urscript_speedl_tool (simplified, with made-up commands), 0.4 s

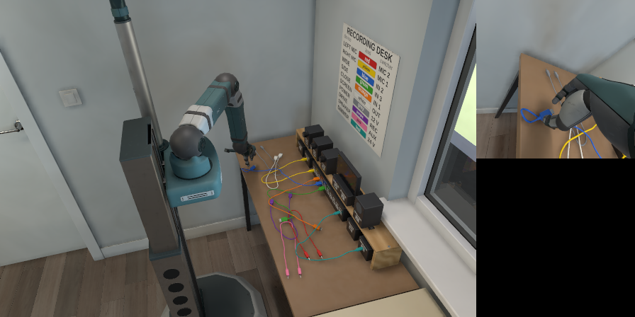R -41 1155 1495, -2 99 10, 43 -8 90, 17, tips 15 24 124, 15 70 126, 6 43 74. Base. Camera 1219, -5 60 80, 100 9 0

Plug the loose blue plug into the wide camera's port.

speedl(in_tool([0.003, -0.003, 0.006, -0.19, -0.39, -0.56]), a=5)
rq_move(210)
set_thumb([0.000, 0.000, 0.000])
set_index([0.000, 0.000, 0.000])
set_middle([0.000, 0.000, 0.000])
set_base([0.000, 0.000, 0.000])
